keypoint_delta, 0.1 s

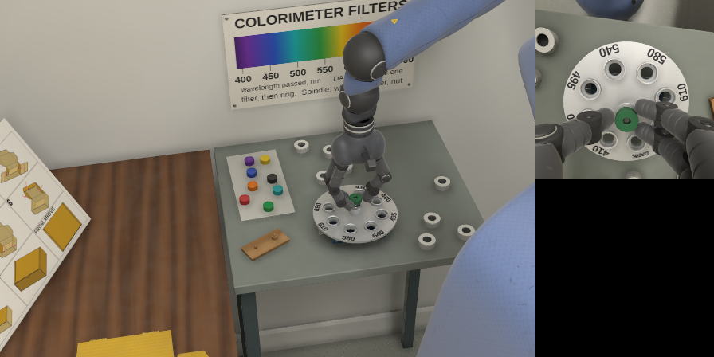R 132 1134 1290, 0 100 0, -98 0 -19, 23, tips 0 -23 176, 15 21 177, -15 23 178. Camera 1226, -3 64 77, 100 5 0

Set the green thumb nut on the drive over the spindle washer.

R499500501496500519503500481t500499500i500502501m500500500
